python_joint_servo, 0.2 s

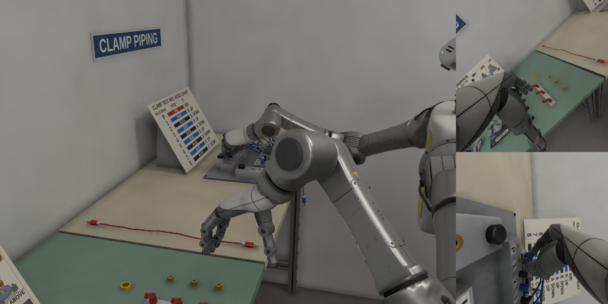R joints 48 37 -18 81 -157 61 152, 838 -277 931, 52 -51 -68, 76 64 10, 0, tips 17 39 134, 19 62 136, 7 49 67, -11 46 60. L joints -12 70 48 135 81 -96 27, 403 529 1052, 0 0 -100, -100 0 0, 104, tips 9 10 133, 25 -112 135, 7 -113 135, -11 -113 131. Torso joints 649. Base. Camera 120 1146 1469, 43 -85 -32, -89 -45 -1
right.servo_j([0.846, 0.646, -0.312, 1.410, -2.735, 1.060, 2.648])
right.gripper.move(0.000)
right.move_thumb(0.017, 0.039, 0.134)
right.move_index(0.019, 0.062, 0.136)
right.move_middle(0.007, 0.049, 0.067)
right.move_ring(-0.011, 0.046, 0.060)
left.servo_j([-0.215, 1.224, 0.838, 2.355, 1.418, -1.678, 0.470])
left.gripper.move(0.104)
left.move_thumb(0.009, 0.010, 0.133)
left.move_index(0.025, -0.112, 0.135)
left.move_middle(0.007, -0.113, 0.135)
left.move_ring(-0.011, -0.113, 0.131)
torso.move(0.649)
base.move(0.000, 0.000, 0.000)

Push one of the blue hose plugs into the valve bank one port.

right.servo_j([0.841, 0.644, -0.312, 1.406, -2.738, 1.051, 2.647])
right.move_thumb(0.021, 0.055, 0.128)
right.move_index(0.020, 0.045, 0.129)
right.move_middle(0.007, 0.049, 0.068)
left.servo_j([-0.214, 1.225, 0.837, 2.355, 1.418, -1.678, 0.471])
